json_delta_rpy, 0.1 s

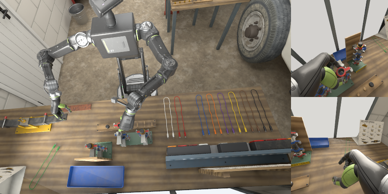R 516 -382 208, 26 36 -90, 81 -58 1, 27, tips 15 17 124, 15 76 125, 6 44 74, -10 40 66, -21 39 60. L 638 10 275, -7 -45 -89, -99 17 0, 14, tips 15 -26 124, 16 -66 125, 6 -45 63, -10 -43 56, -22 -42 50. Base. Camera 871 242 1167, -41 -7 -91, 6 99 -11

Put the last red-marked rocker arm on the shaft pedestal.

{"left": {"grip": 0.00}}
